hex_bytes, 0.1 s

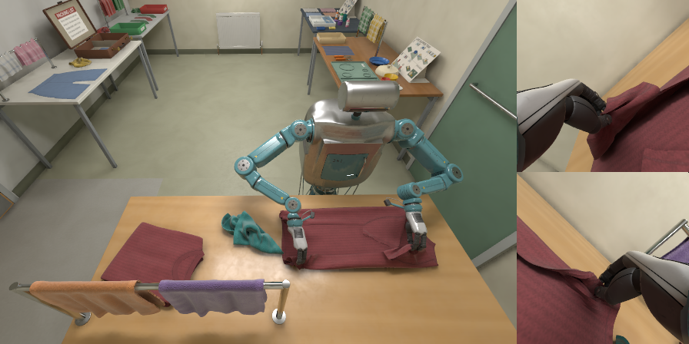R 167 951 415, 2 91 -42, 4 -42 -91, 0, tips 15 44 122, 20 56 125, 4 56 124. L 618 898 447, 1 88 -47, 0 47 88, 0, tips 16 -43 122, 21 -58 125, 4 -56 123. Base. Camera 1793, 0 72 70, 100 1 0

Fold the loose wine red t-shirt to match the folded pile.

8017E27FC7A7843771FFF8008008008008008008008008008028827FF81F814824FFF800800800800800800800800800800800800
